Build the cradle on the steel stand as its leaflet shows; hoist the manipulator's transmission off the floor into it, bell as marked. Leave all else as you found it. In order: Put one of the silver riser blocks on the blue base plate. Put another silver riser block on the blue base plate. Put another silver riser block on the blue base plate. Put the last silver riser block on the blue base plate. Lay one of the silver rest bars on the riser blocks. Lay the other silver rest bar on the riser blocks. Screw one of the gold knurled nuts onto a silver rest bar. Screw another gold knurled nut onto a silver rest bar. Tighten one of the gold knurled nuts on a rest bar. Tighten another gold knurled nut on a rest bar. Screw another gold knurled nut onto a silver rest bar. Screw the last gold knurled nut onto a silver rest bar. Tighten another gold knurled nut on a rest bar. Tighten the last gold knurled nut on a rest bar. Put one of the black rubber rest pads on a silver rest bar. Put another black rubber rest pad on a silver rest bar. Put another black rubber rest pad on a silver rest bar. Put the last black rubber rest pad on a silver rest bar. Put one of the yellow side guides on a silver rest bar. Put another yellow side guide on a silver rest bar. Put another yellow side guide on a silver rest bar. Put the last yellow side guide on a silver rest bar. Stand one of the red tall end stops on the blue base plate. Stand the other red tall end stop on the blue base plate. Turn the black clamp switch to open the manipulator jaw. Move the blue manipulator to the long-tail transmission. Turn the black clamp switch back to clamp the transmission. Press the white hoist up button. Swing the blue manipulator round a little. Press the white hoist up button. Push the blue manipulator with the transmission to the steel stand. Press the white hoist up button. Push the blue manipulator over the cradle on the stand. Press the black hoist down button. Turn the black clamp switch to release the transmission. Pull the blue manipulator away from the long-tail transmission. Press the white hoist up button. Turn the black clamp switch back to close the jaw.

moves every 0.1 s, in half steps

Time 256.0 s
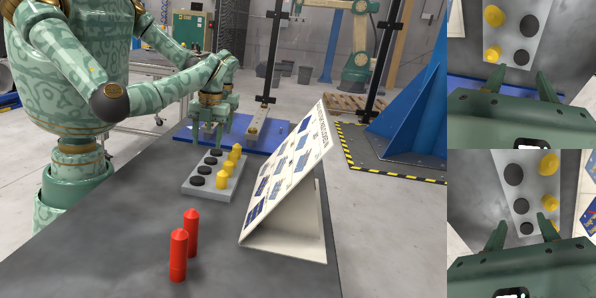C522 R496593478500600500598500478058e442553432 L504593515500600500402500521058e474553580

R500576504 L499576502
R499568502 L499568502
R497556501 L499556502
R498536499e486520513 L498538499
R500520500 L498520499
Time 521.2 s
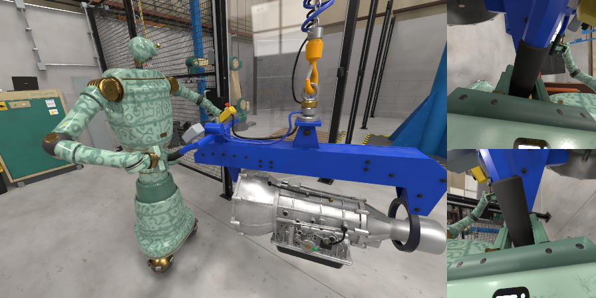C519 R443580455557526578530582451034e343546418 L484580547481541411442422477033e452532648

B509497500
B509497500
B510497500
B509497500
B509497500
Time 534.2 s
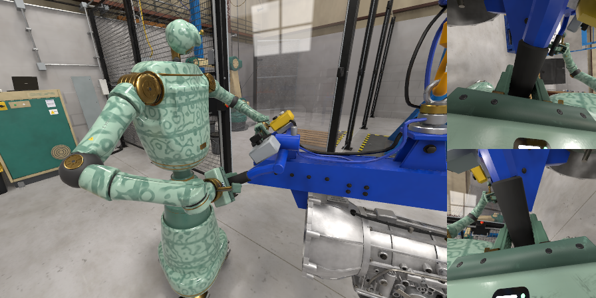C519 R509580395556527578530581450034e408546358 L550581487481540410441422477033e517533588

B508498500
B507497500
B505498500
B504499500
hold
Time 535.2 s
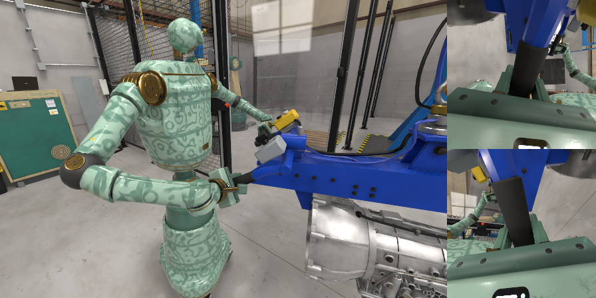C519 R512579392556526578529582451034e412545354 L553579484481541411442422477033e521532585

B506498500
B507498500
B508497500
B509497500
B510497500
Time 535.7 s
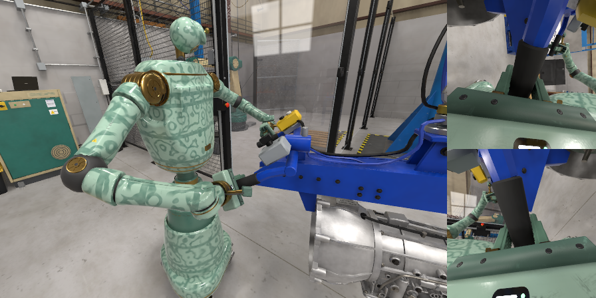C519 R516580390556526578530582451034e415545351 L556580481481540410442422477033e523532582

B510497500
B509497500
B509497500
B509497500
B508497500
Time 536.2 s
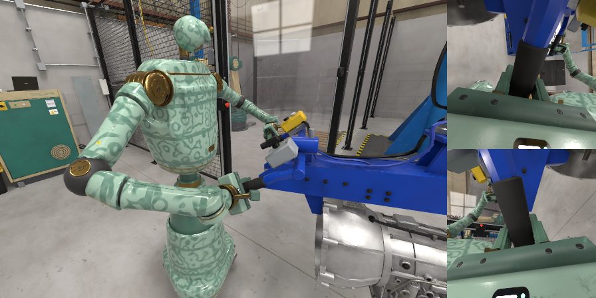C519 R520580386557527578530581450034e419546348 L560581477481540410441422477033e527533579

B507498500
B506498500
B505498500
B504499500
hold
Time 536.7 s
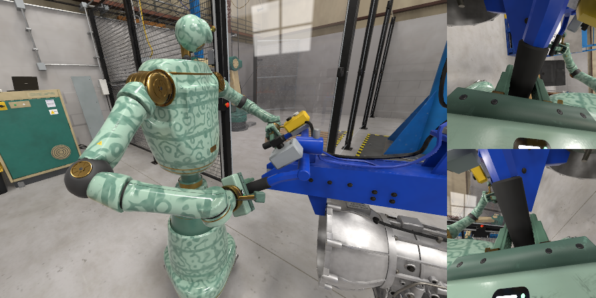C519 R522580384556527578530582451034e422545346 L563580475481540411442422477033e530532576

hold
B501499500
B503499500
B504499500
B505498500
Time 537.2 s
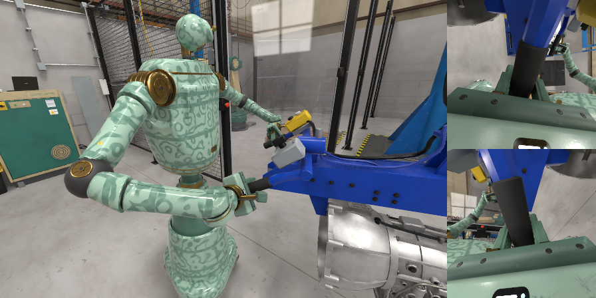C519 R523579383556527578529582451034e423545345 L564579474481541411442422477033e531532575

B506498500
B507497500
B509497500
B510497500
B509497500
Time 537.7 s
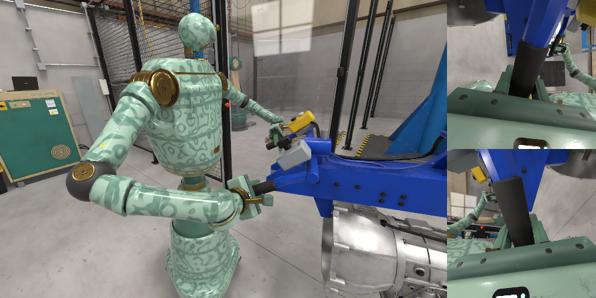C519 R526580380556527578530582451034e426545342 L567580471481540410442422477033e534532573

B509497500
B510497500
B509497500
B508497500
B508497500
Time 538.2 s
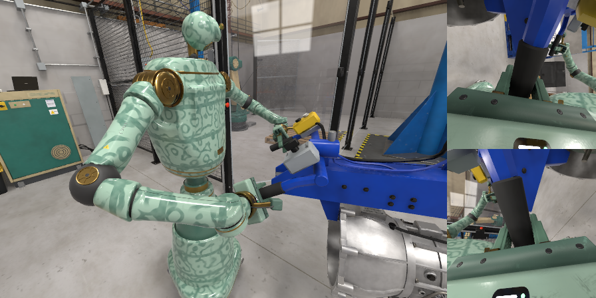C519 R530580376557527578530581450034e430546338 L571581468481540410441422477033e538533569

B507498500
B505498500
B504498500
B503499500
hold
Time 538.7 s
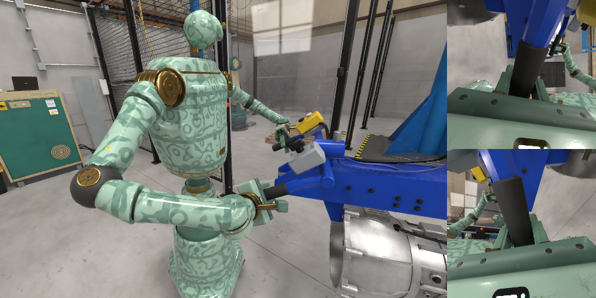C519 R533580374556527578530582451034e432545336 L573580465481541411442422477033e540532567

B501500500
B502500501
B503499501
B504498500
B506498500
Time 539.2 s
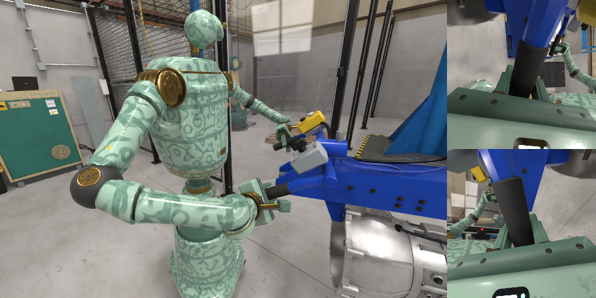C519 R534579374556526578529582451034e433545335 L574579465481541411442422477033e542532566

B507498500
B508497500
B509497500
B509497500
B510497500
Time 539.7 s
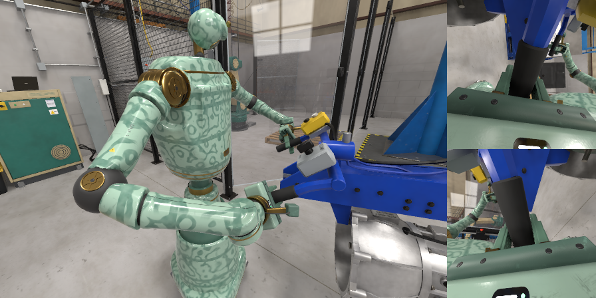C519 R537580370556526578530582451034e437545332 L578580461481540410442422477033e545532563

B510497500
B509497500
B509497500
B508497500
B507497500
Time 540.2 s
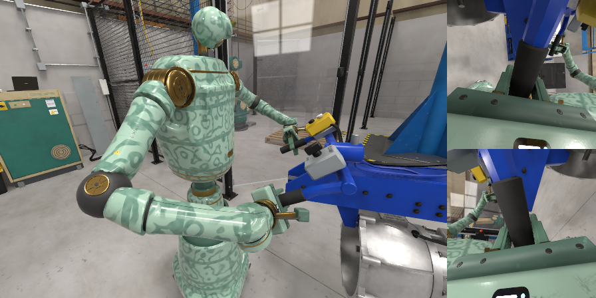C519 R541580367556527578530581450034e441546329 L582581458481540410441422477033e549533559

B506498500
B505499500
B503499500
B502499500
hold
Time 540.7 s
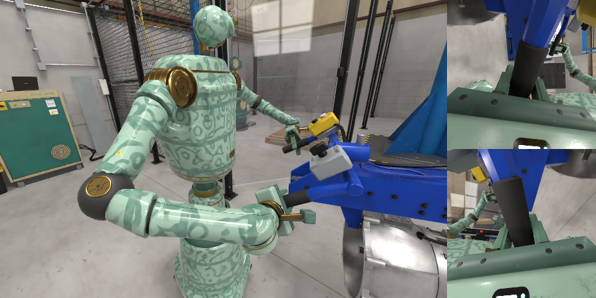C519 R543579365556527578530582451034e443545327 L584580456481541411442422477033e551532558

hold
hold
hold
B501500500
hold
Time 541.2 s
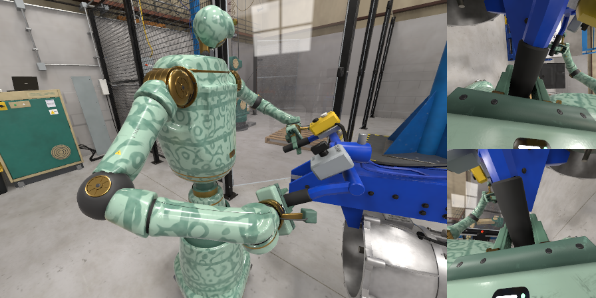C519 R543579365556526578529582451034e443545326 L584579456481541411442422477033e552532557

B501499500
B502499500
B502499500
B502499500
B503499500
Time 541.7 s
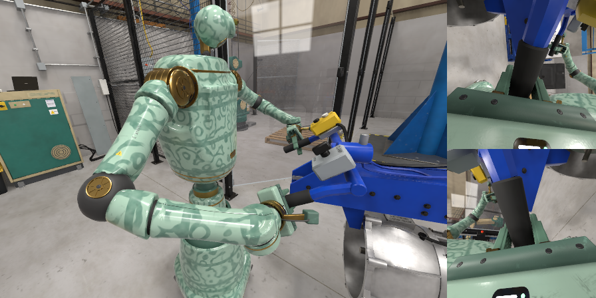C519 R544579364556526578530582451034e444545326 L585579455481540410442422477033e552532557

B503499500
B503499500
B503499500
B503499500
B504499500
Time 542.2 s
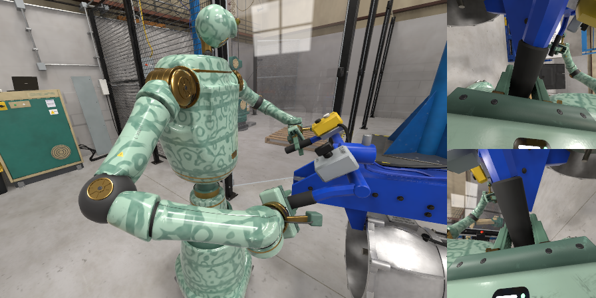C519 R545579363556526578530582451034e445545325 L586580454481540410442422477033e553532555

B504499500
B504499500
B505498500
B505498500
B505498500
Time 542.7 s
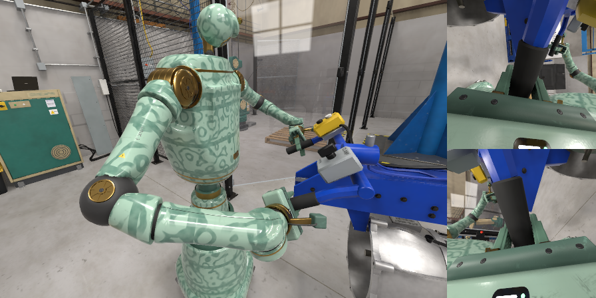C519 R547580361556527578530582451034e446545323 L587580453482540410442422477033e555532554

B505498500
B506498500
B506498500
B506498500
B506498500
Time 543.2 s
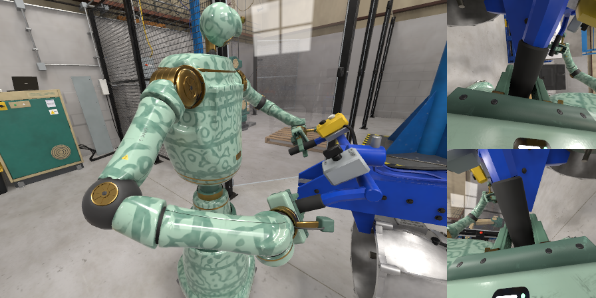C519 R549580359556527578530581451034e449545321 L590581450482540410442422477033e557532552

B506498500
B507498500
B507498500
B507498500
B507498500
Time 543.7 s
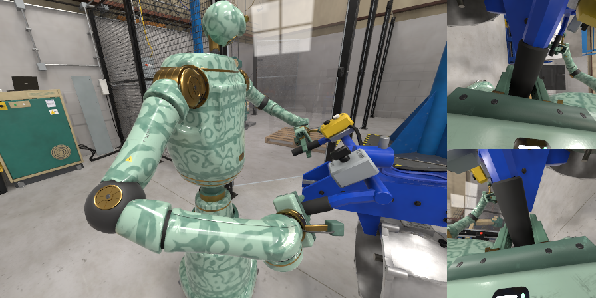C519 R552580357556527578530582451034e452545318 L593580448481540410442422477033e560532549

B507497500
B508497500
B508498500
B508497500
B508497501
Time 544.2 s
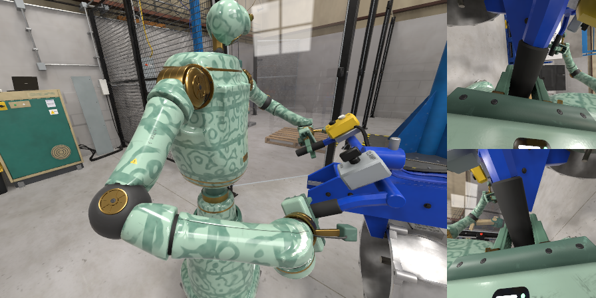C519 R556580353556526578530582451034e455545315 L596580444481540411442422477033e564532546

B509497501
B509497500
B509497500
B509497500
B510497500
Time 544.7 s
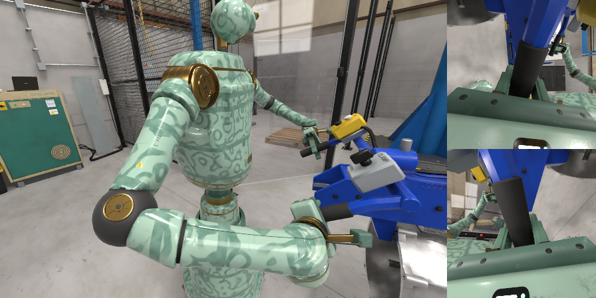C519 R560580350556526578530582451034e459545312 L600580441481540410442422477033e568532542

B510497500
B510497500
R510502497 B510496500
B510496500
B510497500
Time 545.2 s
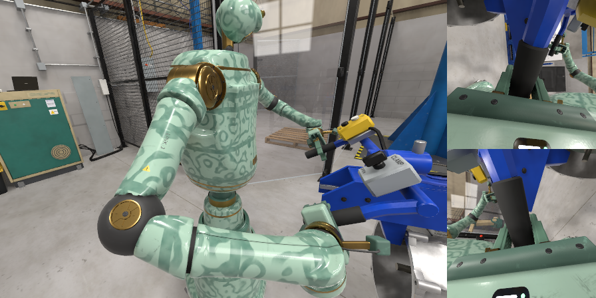C519 R564580346556526578530582451034e464545308 L605580437481540410442422477033e572532539

B511497500
B511496500
B511496500
B511496500
B512496500
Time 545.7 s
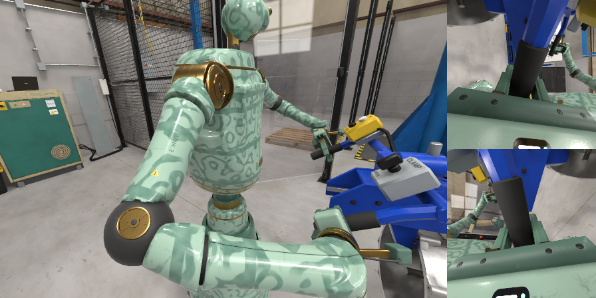C519 R569580342556526578530582451034e469545303 L609580433481540410442422477033e577532534

B512496500
B512496500
B512496500
B512496500
B512496500
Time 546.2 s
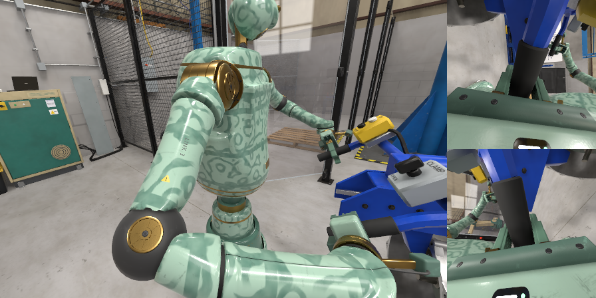C519 R575580337556526578530582451034e474545299 L615580428481540410442422477033e582532530

B512496500
B512496500
B513495500
B513495500
B513496500
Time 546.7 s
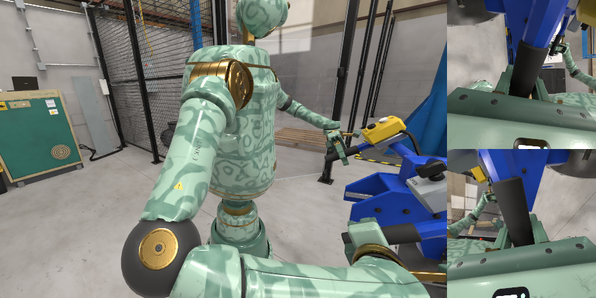C519 R580580332556527578530582451034e479545294 L620580423481540410442422477033e587532525

B513496500
B514495500
B514495500
B513496500
B514496500
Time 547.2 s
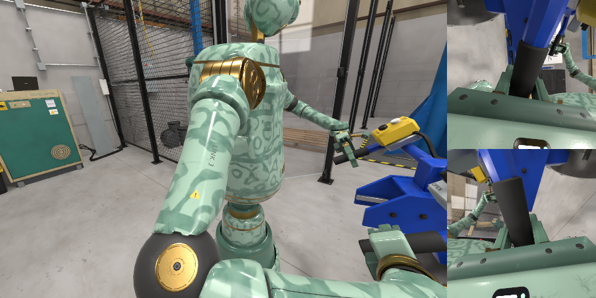C519 R586580326556527578530582451034e485545288 L626580418481540410442422477033e593532519

B514495501
B514495501
B515495500
B514495500
B514495500
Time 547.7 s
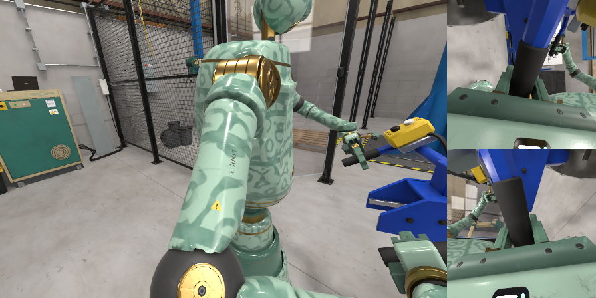C519 R592580321556526578530582451034e492545283 L633580412481540410442422477033e600532514

B515495500
B515495500
B515495500
B515495500
B515495500
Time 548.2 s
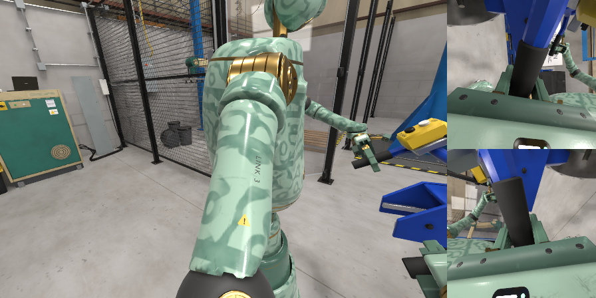C519 R599580315556526578530582451034e498545277 L639580406481540410442422477033e606532508

B515495500
B516495500
B515495500
B515495500
B516494500
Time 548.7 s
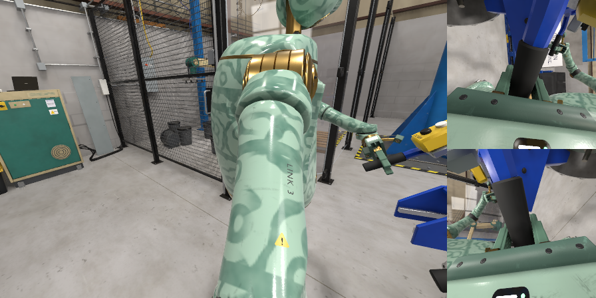C519 R606580309556527578530582451034e505545271 L646580400481540410442422477033e613532502

B516494500
B516495500
B516495500
B516495500
B516494500
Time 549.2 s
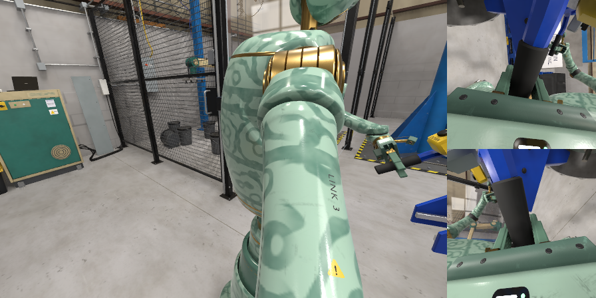C519 R613580303556526578530582451034e512545265 L653580394481540410442422477033e620532496

B516494500
B516495500
B516495500
B516494501
B516494501
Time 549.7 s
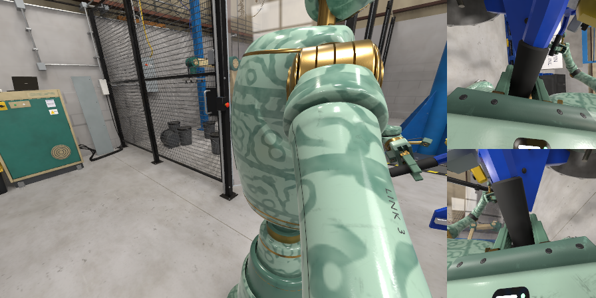C519 R620580296556526578530582451034e519545258 L660580387481540410442422477033e627532489

B517495500
B517495500
B516494500
B517494500
B517495500
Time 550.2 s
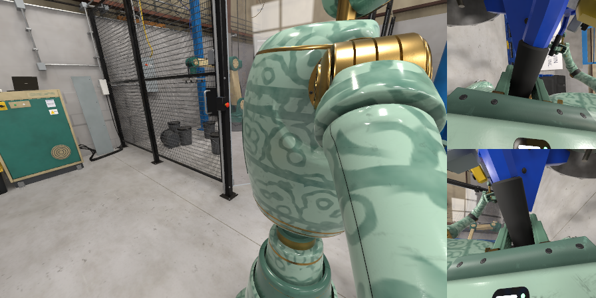C519 R627580290556526578530582451034e526545251 L667580381481540410442422477033e634532483

B516494500
B516494500
B517495500
B517495500
B517494500
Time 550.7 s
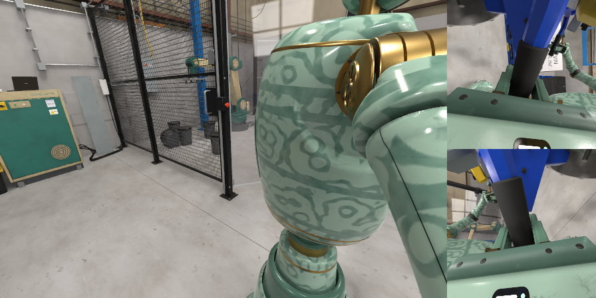C519 R635580283556527578530582451034e534545245 L675580374481540410442422477033e642532476

B516494500
B517494500
B517494500
B516494500
B517495500
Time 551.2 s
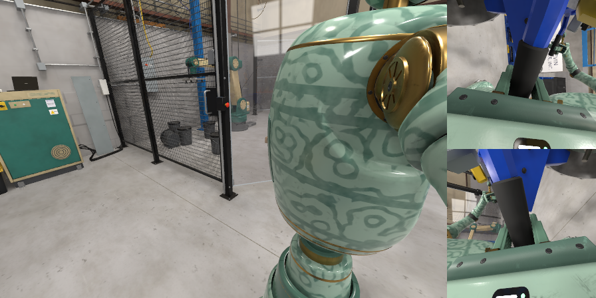C519 R642580276556527578530582451034e541545238 L682580368481540410442422477033e649532469

B517495500
B517494500
B516494501
B516494501
B517494500
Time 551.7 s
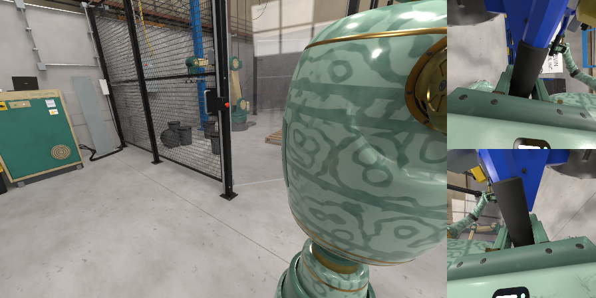C519 R649580270556526578530582451034e548545232 L689580361481540410442422477033e656532463

B517495500
B516495500
B517494500
B517494500
B517494500
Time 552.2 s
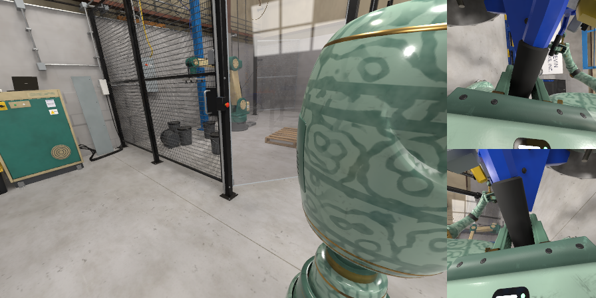C519 R656580263556526578530582451034e556545225 L697580355481540410442422477033e663532456

B517495500
B516495500
B516494500
B517494500
B516495500
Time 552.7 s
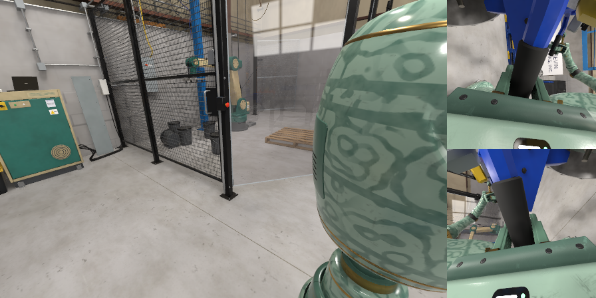C519 R664580257556526578530582451034e563545219 L704580348481540410442422477033e671532450

B516495500
B516494500
B516494500
B516495500
B516495500
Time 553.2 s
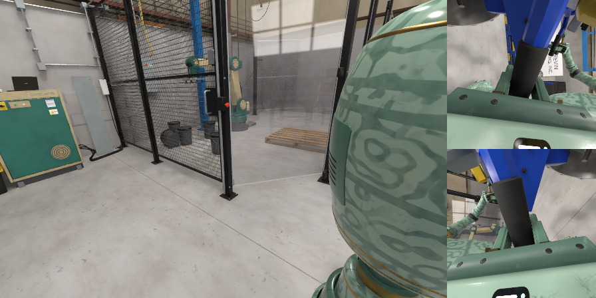C519 R671580250556526578530582451034e570545212 L711580342481540410442422477033e678532443

B516495500
B516495501
B515494501
B515494500
B516495500
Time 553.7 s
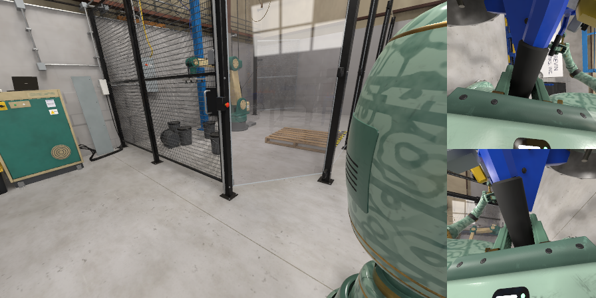C519 R678580244556526578530582451034e577545206 L718580335482540410442422477033e685532437

B516495500
B515495500
B515495500
B515495500
B515495500
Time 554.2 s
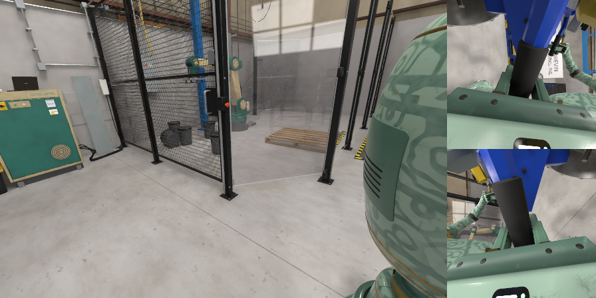C519 R685580238556526578530582451034e584545200 L725580329482540410442422477033e691532431

B515495500
B515495500
B515495500
B514495500
B514495500
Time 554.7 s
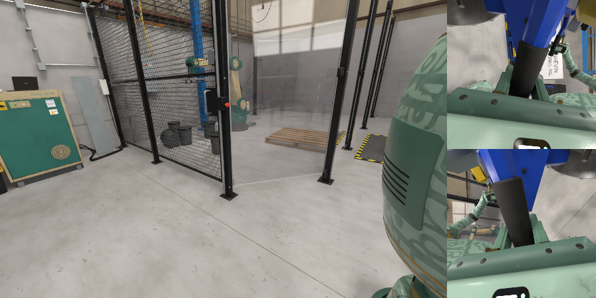C519 R691580233556526578530582451034e590545194 L731580324482540410442422477033e698532425

B514495500
B515495500
B514495500
B514495500
L506502502 B514496500
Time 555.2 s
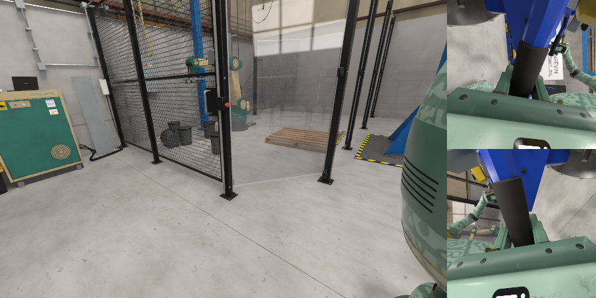C519 R697580227556526578530582451034e597545189 L737580318482540410442422477033e704532420

B514496500
B513495500
B513495501
B513496501
B513496500
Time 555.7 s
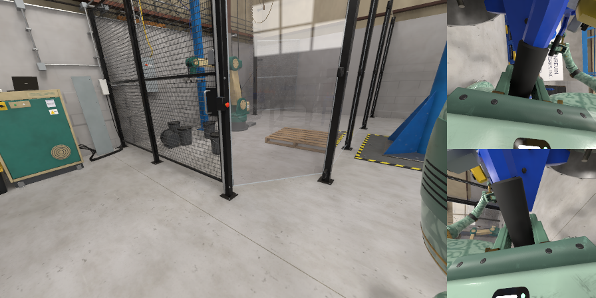C519 R703580222556526578530582451034e603545183 L743580313482540410442422477033e710532415

B513496500
B513496500
B512495500
B512495500
B512496500
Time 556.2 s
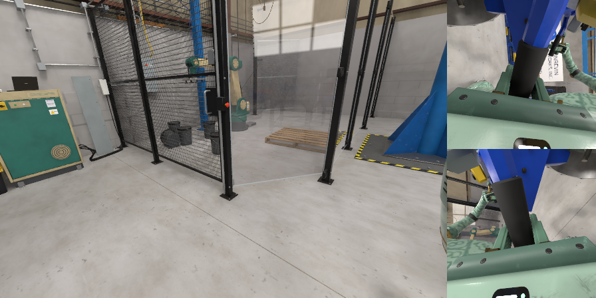C519 R709580217556526579530582451034e608545178 L749580308482540410442422477033e716532410

B512496500
B512496500
B512496500
B512496500
B511496500
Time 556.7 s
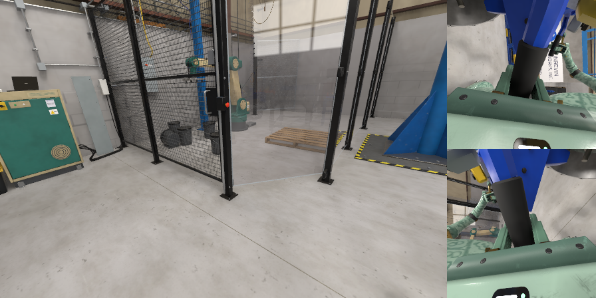C519 R714580212556526578530582451034e613545174 L754580303482540410442422477033e721532405

B511497500
B511497500
B511496500
B510496500
B510497500
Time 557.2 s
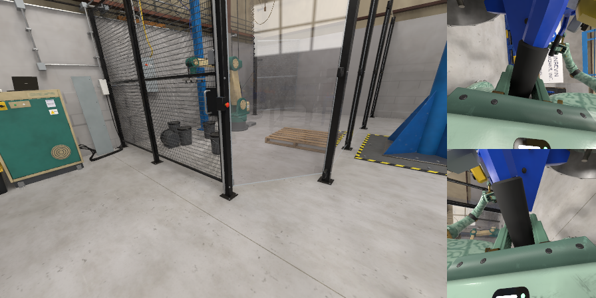C519 R719580208556526578530582451034e618545169 L759580299482540410442422477033e725532401

B510497500
B510496500
B510496501
B509497501
B509497500
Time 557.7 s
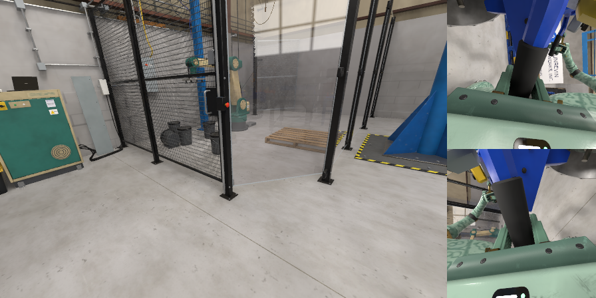C519 R723580204556526578530582451034e622545166 L763580295482540410442422477033e730532397

B509497500
B509497500
B509497500
B508497500
B508498500
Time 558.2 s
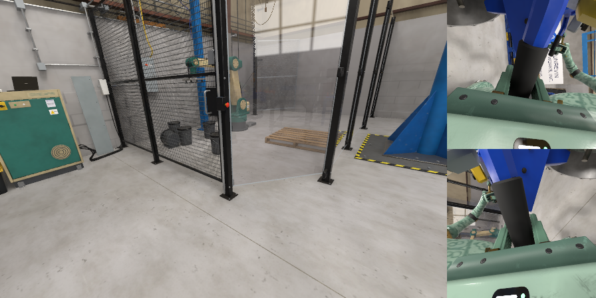C519 R727580201556526579530582451034e626545162 L767580292482540410442422477033e733532393

B508498500
B508497500
B508497500
B507498500
B507498500
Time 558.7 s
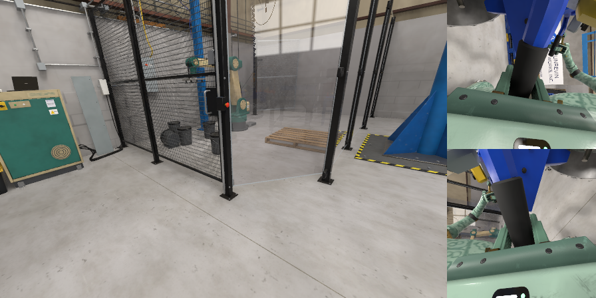C519 R730580198556526579530582451034e630545159 L770580289482540410442422477033e737532391

B507497500
B506498500
B506498500
B506498500
B506498500
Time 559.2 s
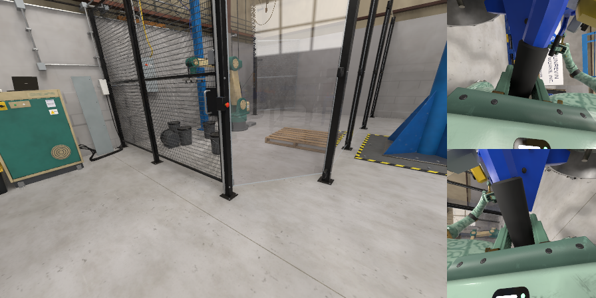C519 R733580195556527578530582451034e633545157 L773580287482540410442422477033e740532388

B506498500
B506498500
B505498500
B505498500
B505499500
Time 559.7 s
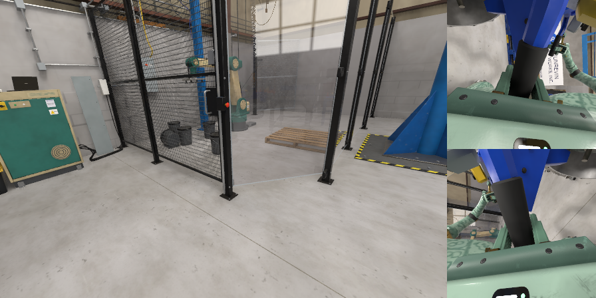C519 R735580193556526579530582451034e635545155 L775580284482540410442422477033e742532386

B504499500
B504498500
B504498501
B504499501
B503499500
